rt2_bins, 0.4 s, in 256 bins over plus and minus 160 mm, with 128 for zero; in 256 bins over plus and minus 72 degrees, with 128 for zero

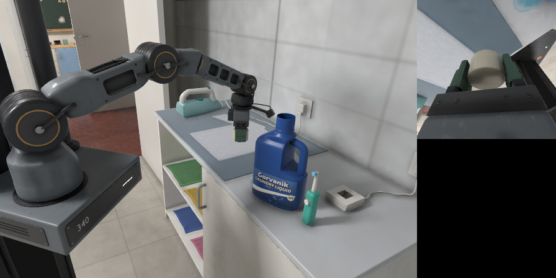R 401 523 937, 0 0 -100, 19 -98 0, 56. Camera 588 -414 1367, -29 86 -43, 95 31 0

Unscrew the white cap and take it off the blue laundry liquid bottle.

0 128 128 62 128 128 128 129
